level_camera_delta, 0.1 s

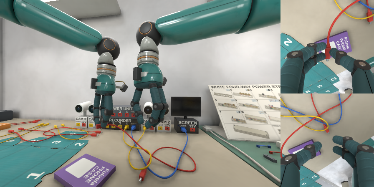R 15 71 250, -4 100 -7, 69 -3 -73, 21, tips 0 -20 145, 12 18 146, -12 18 146. L -120 90 296, -7 100 -4, 64 2 -77, 6, tips 0 13 145, 12 -10 147, -12 -10 146. Base. Head 7 0. Camera 1064, 0 0 100, 100 0 0

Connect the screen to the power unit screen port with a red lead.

R498500500500500500501t500500500i500500500m500500500 L497499502500500501494t500480490i500518492m500515493 B500500500
